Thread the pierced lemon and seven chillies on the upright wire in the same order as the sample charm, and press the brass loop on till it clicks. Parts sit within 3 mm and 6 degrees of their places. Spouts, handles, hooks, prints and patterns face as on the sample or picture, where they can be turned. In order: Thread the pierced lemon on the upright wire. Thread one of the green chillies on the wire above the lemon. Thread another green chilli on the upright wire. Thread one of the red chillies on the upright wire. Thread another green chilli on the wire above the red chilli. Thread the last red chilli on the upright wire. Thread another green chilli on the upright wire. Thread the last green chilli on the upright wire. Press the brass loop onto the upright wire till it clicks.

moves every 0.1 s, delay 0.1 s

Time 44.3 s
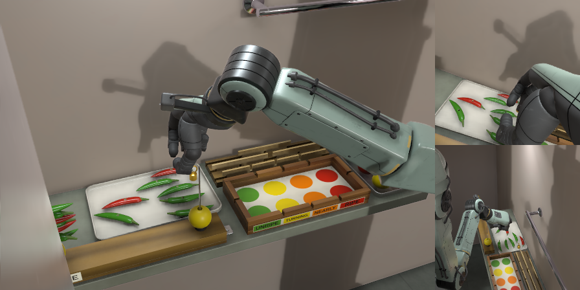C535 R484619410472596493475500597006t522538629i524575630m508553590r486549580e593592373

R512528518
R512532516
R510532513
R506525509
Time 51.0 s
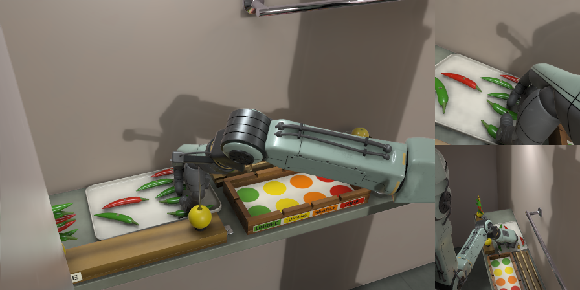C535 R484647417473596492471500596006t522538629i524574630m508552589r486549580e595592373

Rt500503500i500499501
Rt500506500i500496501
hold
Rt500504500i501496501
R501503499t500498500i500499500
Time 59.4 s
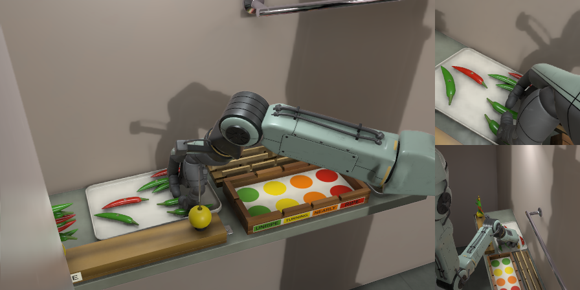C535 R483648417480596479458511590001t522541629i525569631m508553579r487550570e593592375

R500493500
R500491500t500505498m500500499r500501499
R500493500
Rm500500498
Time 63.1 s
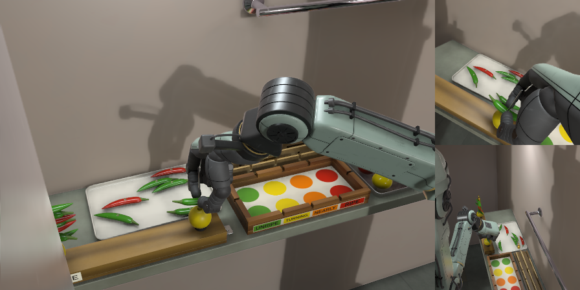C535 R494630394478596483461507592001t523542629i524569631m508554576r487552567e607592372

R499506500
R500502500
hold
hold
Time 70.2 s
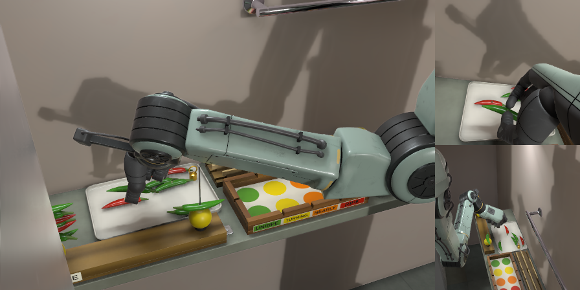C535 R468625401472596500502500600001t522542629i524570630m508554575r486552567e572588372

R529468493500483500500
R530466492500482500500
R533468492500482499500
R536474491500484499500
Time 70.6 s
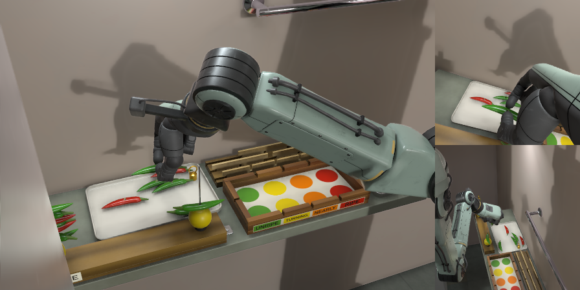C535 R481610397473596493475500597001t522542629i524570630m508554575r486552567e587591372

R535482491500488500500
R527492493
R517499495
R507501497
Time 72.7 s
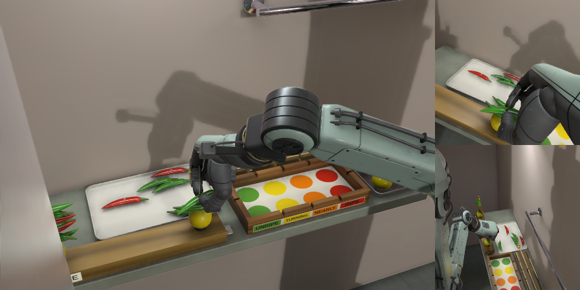C535 R495628394474596491467500594001t522542628i524570630m508554575r486552567e608592372

hold
hold
R500500500t501503499i501497499
R500499500t499500500i500499500
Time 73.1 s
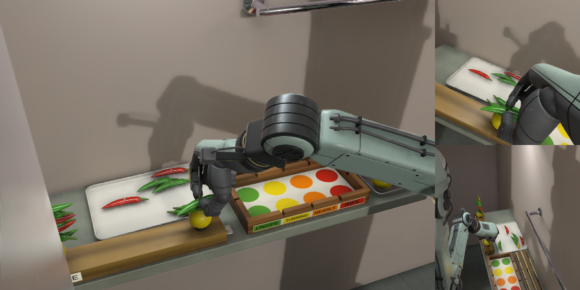C535 R495629394474596491467500594001t522542628i524570630m508554575r486552567e608592372

Rt500499500i500501500
hold
Rt500498500i500502500
R500498500t500498500
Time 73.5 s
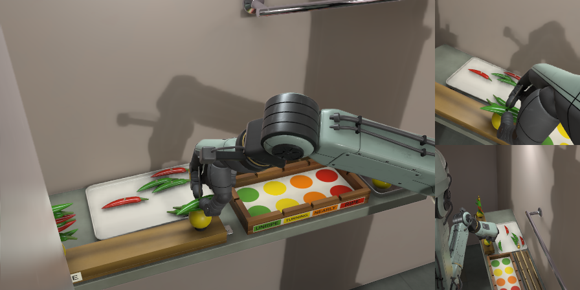C535 R495628394474596491467500594002t522541628i524571630m508554575r486552567e608592372

R501493501t500495500i499505500m500500501r500500501
R504486502i499505500m500499506r500498505
R509474503m500499507r500499506
R512464504m500500507r501499506
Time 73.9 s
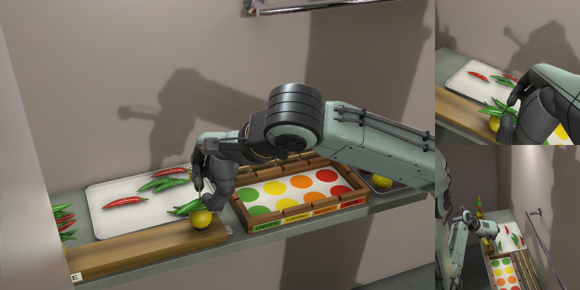C535 R497622395473596491467500594009t522536628i524576630m508553580r486550571e609592372

R509459507m500500507r501499506
R501459510500500499500t500501500i500498500m500499507r501498507
R483470515500501498500i500499500r500498505
R465483519501502497500t500504499i500497499m500499500r500499500
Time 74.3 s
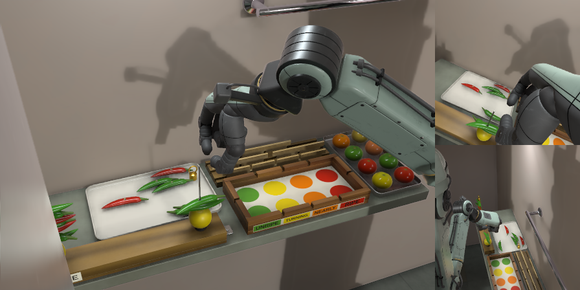C535 R496605399474596491467500594008t522537628i524575630m508552588r487549579e600592372

R456494521501502496500t500499500i500500501m500500501r500500501
R454502520501501496500t500501500i500498500r499500500
R458511519502501497500t500499501i500500501r500500502
R464520518i500499499
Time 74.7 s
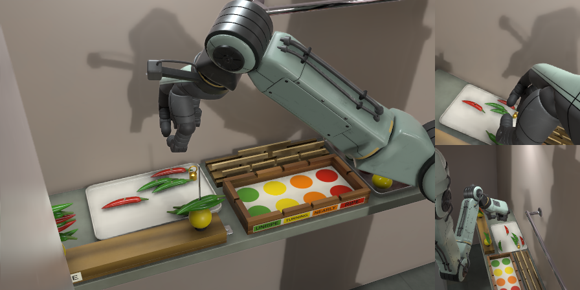C535 R477606408480598493469501595006t522538628i524574631m508552589r486548579e578589375

R472528514501501500500t500501500i500501500
R480534511
R485538510
R489540508
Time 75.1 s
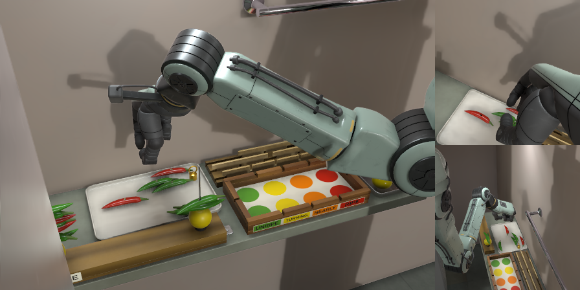C535 R467620414481598493470501595006t522538628i524575631m508552589r487548580e573588377

R490540507
R491538507i500499500
R493529506
R495519504
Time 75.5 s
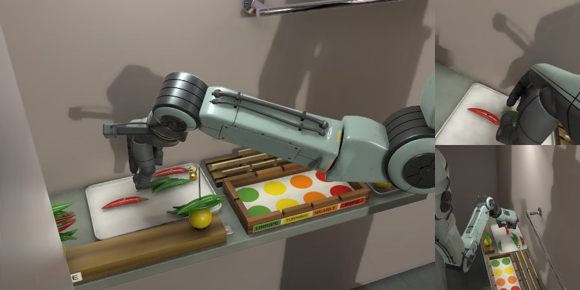C535 R462636417481598493470501595006t522538628i524574631m508552589r487548580e571587378

R498509501
hold
hold
hold
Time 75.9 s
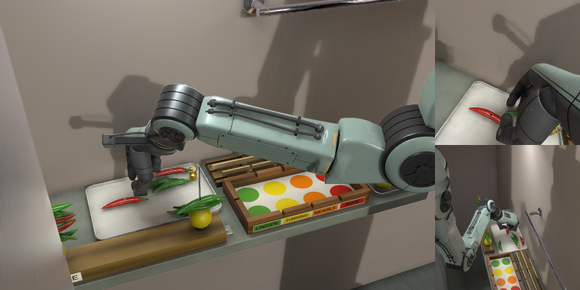C535 R462638418480598494470500595006t522538628i524574631m508552589r487548580e571587378

R498506499
R494512498
R490517497500501500500
R489520497
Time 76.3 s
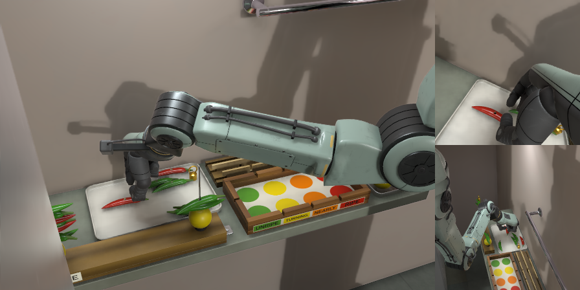C535 R459643417480598494471500596006t522538628i524574631m508552589r487548580e568586378

R491517497
R495511498
R498505499
hold
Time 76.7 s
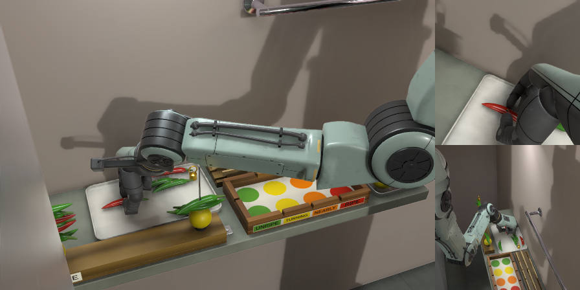C535 R457648416480598494471500596006t522538628i524574631m508552589r487548580e566585378

hold
Rt500501500i500498500
Rt500504500i501495500
hold
Rt500504500i501495500
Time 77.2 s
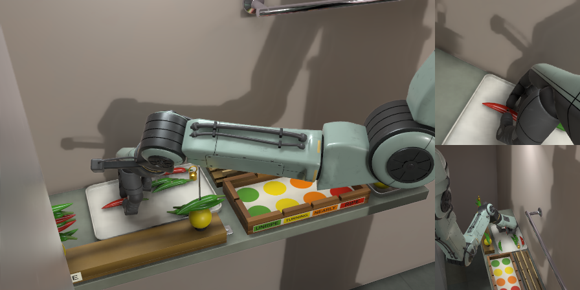C535 R457648416480598494471500596001t522541629i524571631m508552589r487548580e566585378

Rt500499499i500499499
Rt500501499i500497498m500500499r500500498
R500500500t500502498m500500496r500500496
Rt500504499i500497499
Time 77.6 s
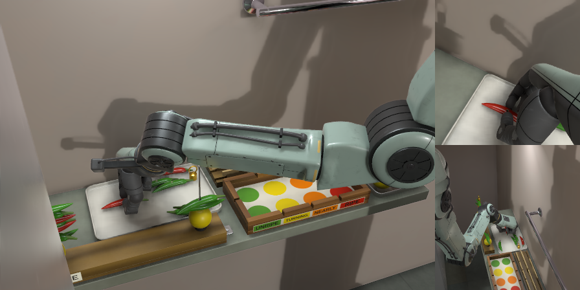C535 R457648416480598494471500596001t522541628i524569630m508552588r487548578e566585378

Rt501504499m500500496r500500496
Ri501497499m500500496r500500497
Rt501505498i501496498m500500496r500500497
R500499500t501506498i501495498m500500496r500500497
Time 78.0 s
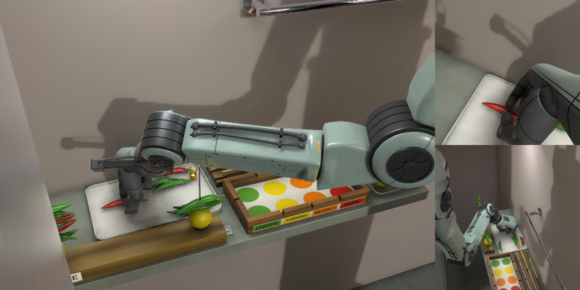C535 R457648416480598494471500596000t522541628i525569630m508552583r487549574e566585378

R500493500500499500500i501494498m500500496r500501497
R501488500500497500500
R503488500500489500500m500500497r500501497
R504491500500481500500
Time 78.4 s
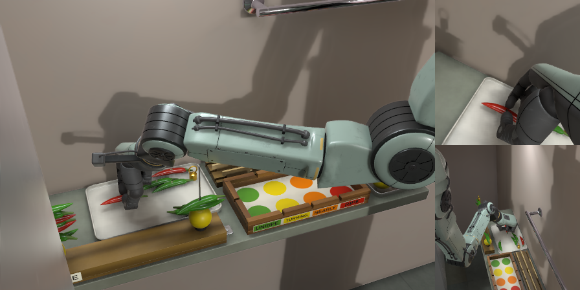C535 R457644416481598492463500593000t523541629i525569631m508552579r487550571e568586378

R506495500500476500500m500501498r500501497
R506498499500474500500
R506500499500475500500
R505499499500475500500t501507497m500501499r499501499
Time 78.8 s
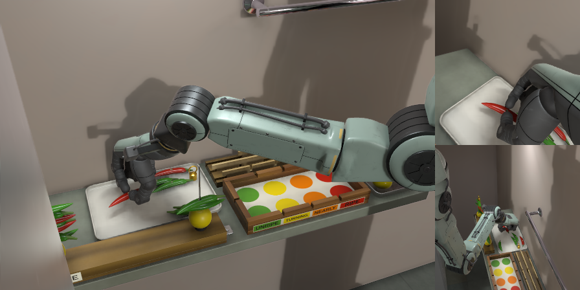C535 R460643415485598486431500573001t523541629i525569631m508553577r487550568e575588380

R505500499500475500500
R505500499499475501500
R506500499499475500500
R506500499500474500500
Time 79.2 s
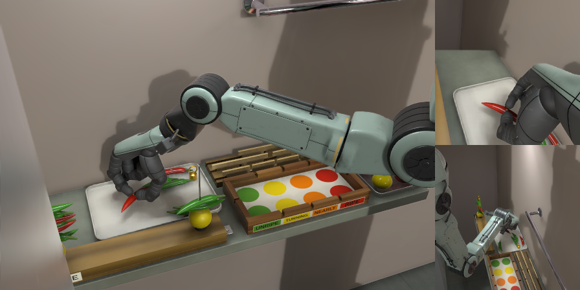C535 R463643414492598481409500541001t523541629i525569631m508554576r486551567e576588383

R505501499500473500500
R506502498500472500500
R505501498500472500500
R505505499499477499500
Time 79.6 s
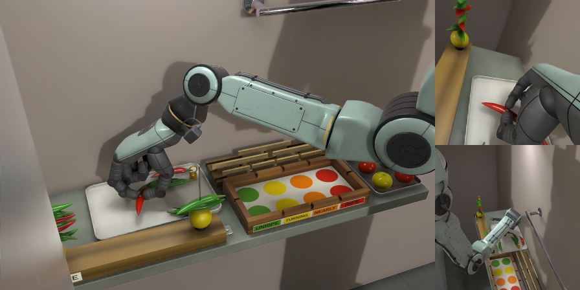C535 R465643413500598480400500499001t523542629i525569631m508554576r486551567e571586389

R504508500499483499500
R502511499500490500500
R501512500
R500508500
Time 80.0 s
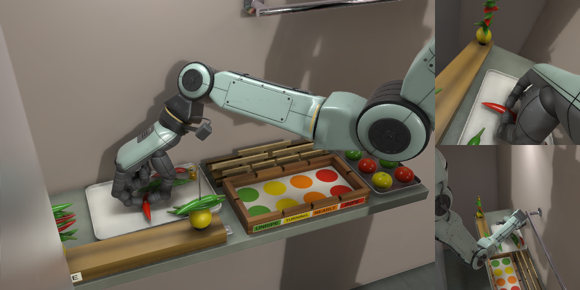C535 R466648413503598480402500483001t523542629i525569631m508554576r486551567e568584392

R500502500
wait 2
Rt500505498i500496498
Rt500502499i500499499
Rt500499500i500501500
hold
Rt500498500i500501500
Rt500498500i500502500
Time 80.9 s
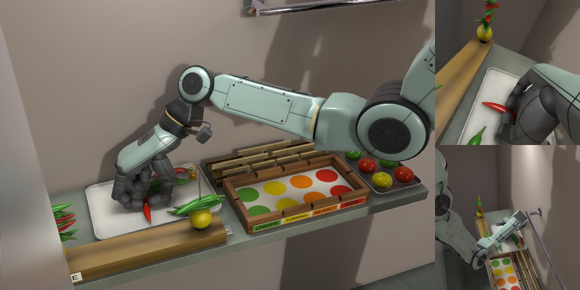C535 R466648413503598480401500483003t522540629i525570631m508554576r486551567e568584392

Rt500496500i500504500
Rt500494500i499507500m500499504r500499503
Rt500496500m500499507r500499506
Rt500499500i499503500m500500507r501499506
Rm500500507r501499507
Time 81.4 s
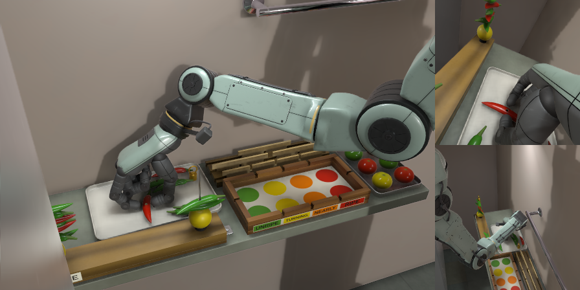C535 R467649413503598480401500483011t522535629i524577631m508553581r486550571e568584392

Rm500500506r501499506
R500499500m500499506r500499505
R500493500500501500500r500499503
R500486500500503500500
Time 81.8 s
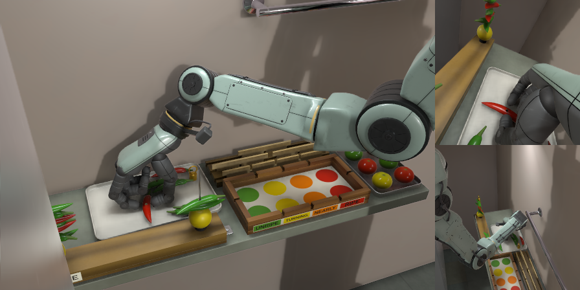C535 R466648413503598480401500483010t522536629i523577631m508553589r487549578e568584392

R500486500500508500500
R501489499499515500500t500501500i500498500r500500501
R502492498499522499500i500499499
R502493498499527499500t500503499i500497499m500500498r500500499
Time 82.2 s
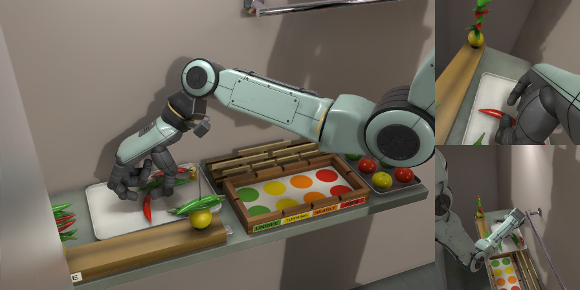C535 R467642413500598479400500501009t522536629i523576631m508552589r487548580e573587387

R502494498500528500500t500500499i500499500m499500500r499500500
R501495497500527500500t500501499i500498500r500500499
R501496497499527500500t500499501i500500501r500500501
R502497498499526500500t500499501i500499500
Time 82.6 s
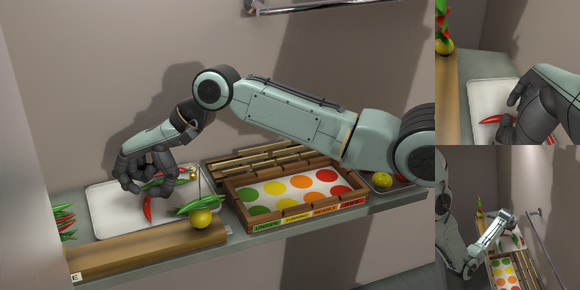C535 R467640412492598479409501542007t522538628i524574630m508552589r486548579e581590381

R502497498500526500500t500502500i500497499m500500499r500500499
R501497497500526500500t500499500i500499500m500500501r500500501
R501497497499526500500t500501500i500501500r500500501
R501497498499526500500r500500501
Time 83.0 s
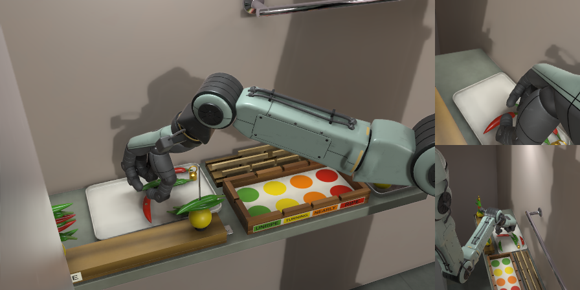C535 R467638411484597484434501575006t522538629i524573630m508552589r487548580e583590377

R501498498499527500500i500501500
R501499497499529500500
R501499496499530500500
R501499496499532500500
